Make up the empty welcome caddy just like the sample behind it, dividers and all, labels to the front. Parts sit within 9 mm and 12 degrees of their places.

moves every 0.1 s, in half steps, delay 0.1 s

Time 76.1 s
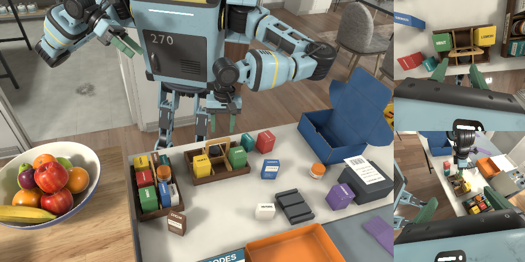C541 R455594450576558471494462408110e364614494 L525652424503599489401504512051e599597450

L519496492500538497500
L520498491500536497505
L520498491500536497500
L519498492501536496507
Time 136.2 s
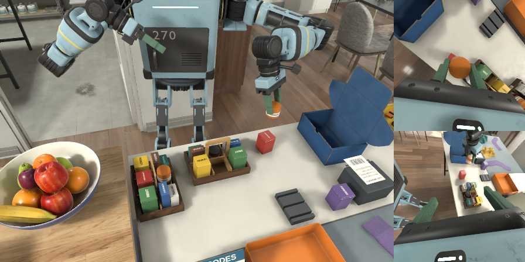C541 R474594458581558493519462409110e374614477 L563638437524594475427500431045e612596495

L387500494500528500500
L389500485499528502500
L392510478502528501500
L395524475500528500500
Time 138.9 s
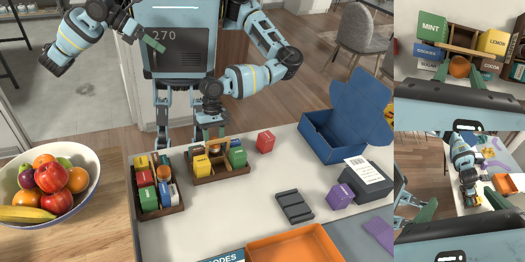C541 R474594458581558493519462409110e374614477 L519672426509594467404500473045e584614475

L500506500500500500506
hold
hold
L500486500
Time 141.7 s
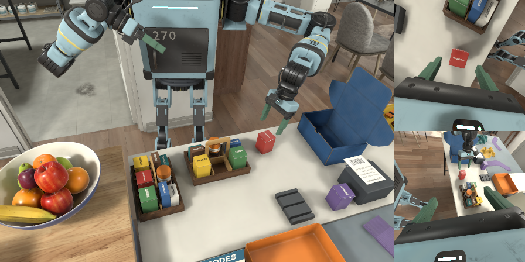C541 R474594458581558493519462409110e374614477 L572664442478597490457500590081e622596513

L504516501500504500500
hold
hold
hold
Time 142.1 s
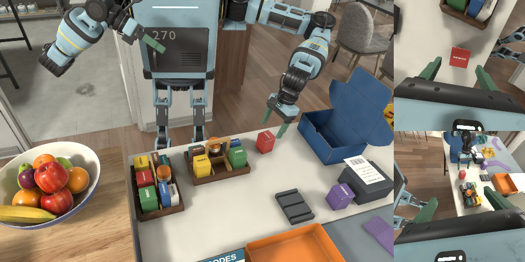C541 R474594458581558493519462409110e374614477 L573667442478597490458500591081e621596513

L494514498
L491528495500498500500
L488538496
L491540495
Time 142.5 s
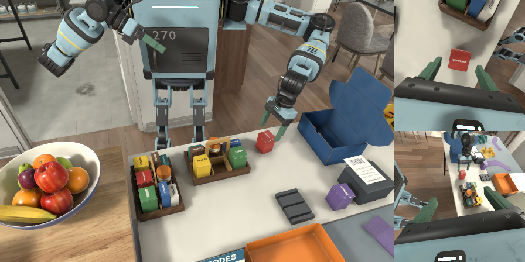C541 R474594458581558493519462409110e374614477 L571672441478597490458500591081e620598511

L493536497
L494524498
L497512498
L498504499
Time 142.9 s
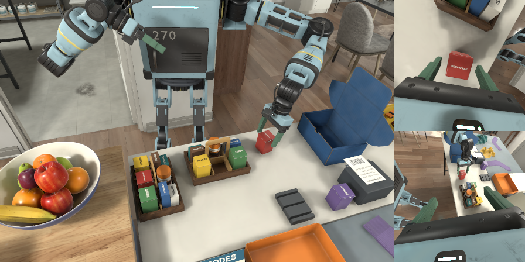C541 R474594458581558492519462409110e374614477 L570677441478597490458500591081e619600510

hold
L500500500500500500460
L500500500500500500460
L500500500500500500460
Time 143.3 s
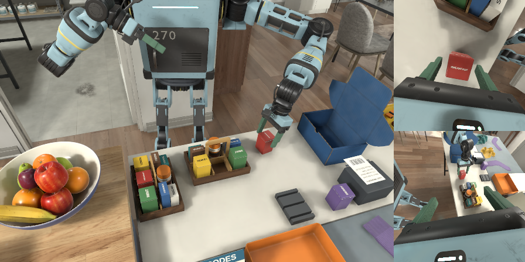C541 R474594458581558493519462409110e374614477 L570678441478597490457500591064e619600509

L500500500500500500460
L500500500500500500460
L500500500500500500490
L500500500500500500490
L500500500500500500490
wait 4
L500478500
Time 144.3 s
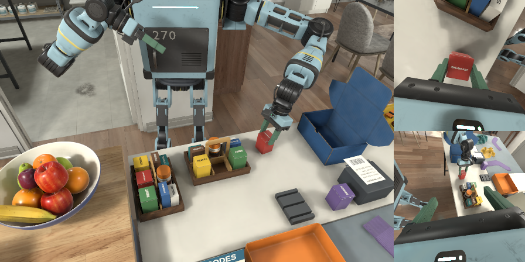C541 R474594458581558493519462409110e374614477 L570678441478597490457500591049e619600509

L500452500500496500500
L500422497499488502500
L499406494500478500500
L497400488500470500500
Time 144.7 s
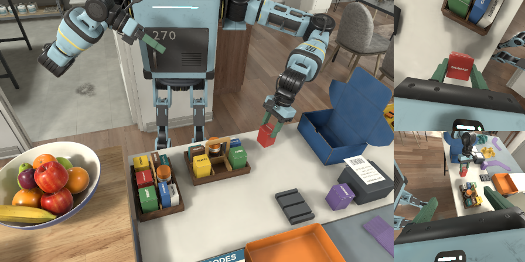C541 R474594458581558493519462409110e374614477 L570662440479597487449500586049e621596512

L496402479500466500500
L494406469502462501500
L488414457502462501500e487476464
L485430439500462500500
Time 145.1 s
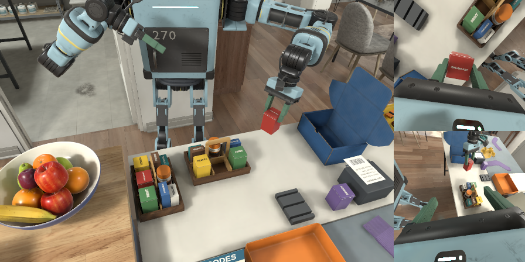C541 R474594458581558493519462409110e374614477 L568641433483597482427500569049e620591507

L482450424500462500500
L475472413500462500500
L464490410498462499500
L447498419498462499500
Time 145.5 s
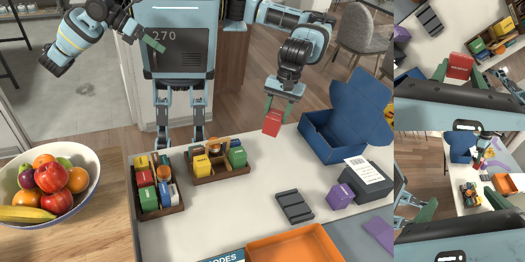C541 R474594458581558493519462409110e374614477 L562634415489597479410500544049e610589491

L430500437498462499500
L416502461497462500500
L408502483497464500500e445494451
L406510499500464500500
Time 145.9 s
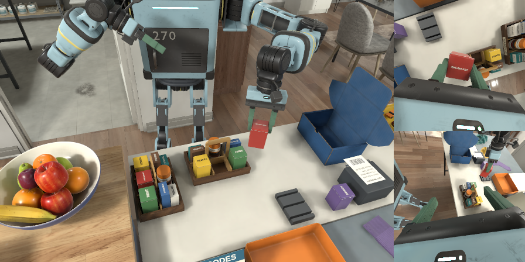C541 R474594458581558493519462409110e374614476 L547635405495597476402500520049e599590480

L410522507500462500500
L423546510500462500500
L438568510499462502500
L457586506499466502500
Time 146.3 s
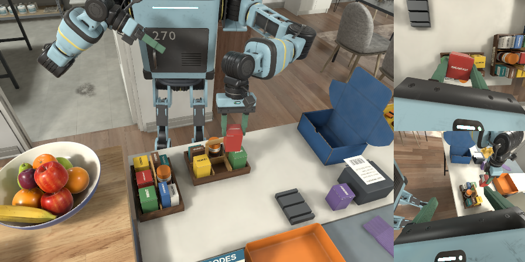C541 R474594458581558493519462409110e374614477 L528644407504597475401501488049e585593470

L475592503500470500500
L489576501500480500500
L496556502500492500500
L499528502
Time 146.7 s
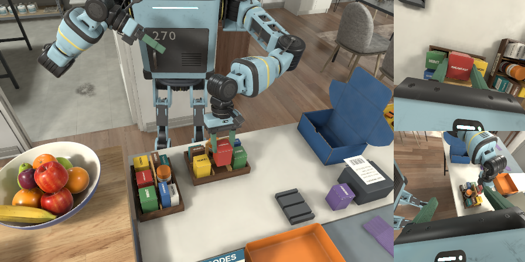C541 R474594458581558492519462409110e374614476 L524661408508597476404501472049e580602469

L500508500
L500500500
hold
L500502503
L498510512
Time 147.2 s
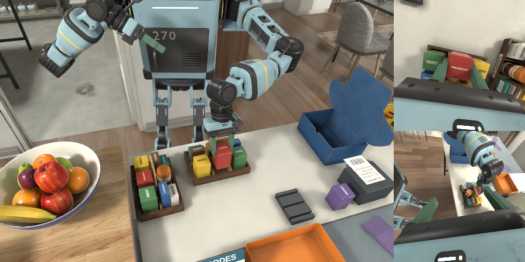C541 R474594458581558493519462409110e374614477 L524662408507597476404501473049e580602469

L496524517502500501500
L498536516
L498542512
L498540506
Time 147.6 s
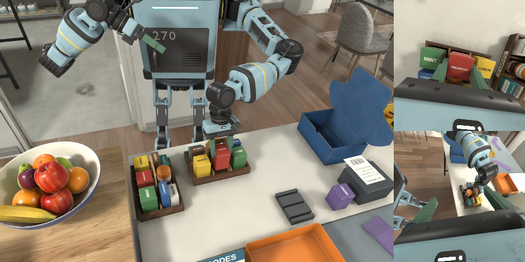C541 R474594458581558493519462409110e374614477 L523668411507597477404500472049e580605470

L500532500
L500524500
L500520500
hold
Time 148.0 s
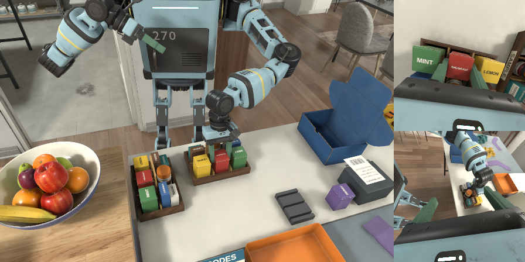C541 R474594458581558492519462409110e374614477 L523675411507597477404500472049e579609471

L500504500
hold
hold
L500504500499500502510
L500504500499500502507
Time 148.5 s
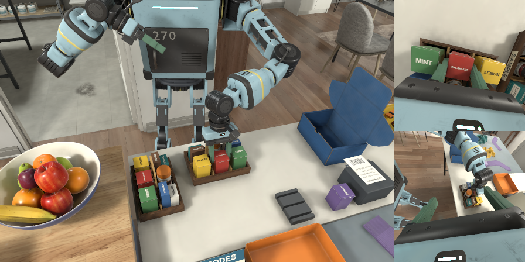C541 R474594458581558493519462409110e374614477 L523676411507597477404500472057e579609471

hold
hold
L500488500
L500470500
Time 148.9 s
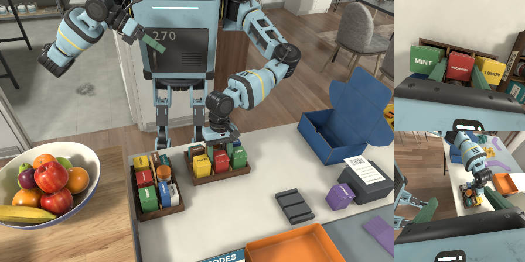C541 R474594458581558493519462409110e374614477 L523675411507597477404500472056e580609471

L500444500e508468496
L499418502500500503500e514456496
L495402503498500506500e518454499
L491400508497500507500
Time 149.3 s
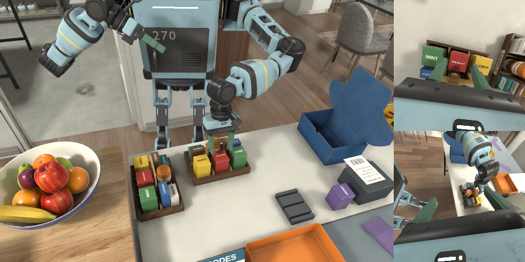C541 R474594458581558493519462409110e374614477 L523661411505597476404498472056e582603470

L487398513497500510514
L482400519497502510500
L474404526497502510529
L466410537497502510500
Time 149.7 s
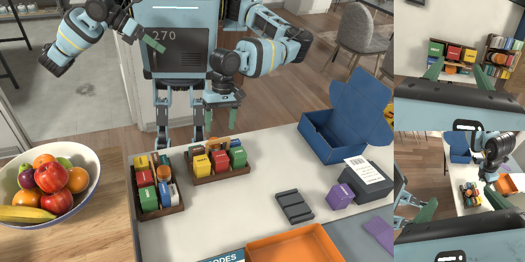C541 R474594458581558493519462409110e374614477 L519636416497596473404489474084e586592471

L458426549495502509506
L450444560495500509500
L450464560499500507500
L460484547499502504500
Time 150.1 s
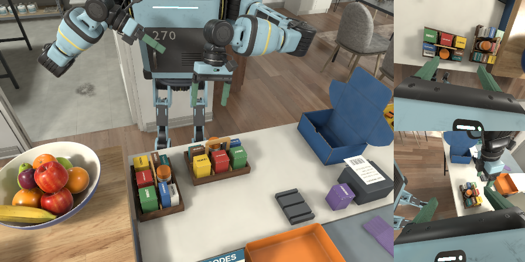C541 R474594458581558493519462409110e374614477 L510623426491595470405482475090e586588470

L473496530
Le497492498
hold
hold
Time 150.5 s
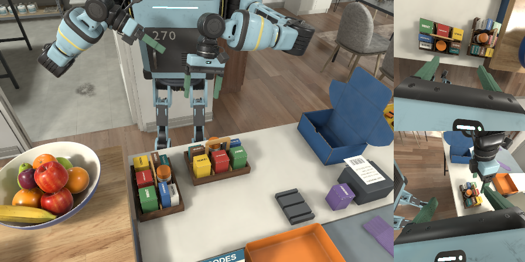C541 R474594458581558493519462409110e374614477 L505622432489595469405481475090e584587469

hold
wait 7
L499500502
hold
hold
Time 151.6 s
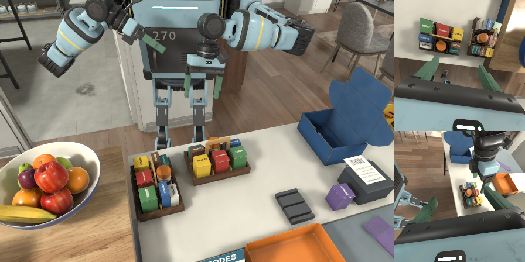C541 R474594458581558493519462409110e374614477 L505622432489595469405481475090e584587469

hold
hold
hold
hold
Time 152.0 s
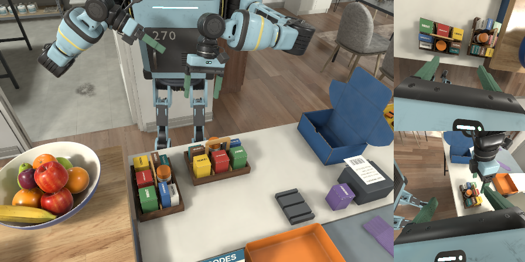C541 R474594458581558493519462409110e374614477 L505622432489595469405481475090e584587469

done
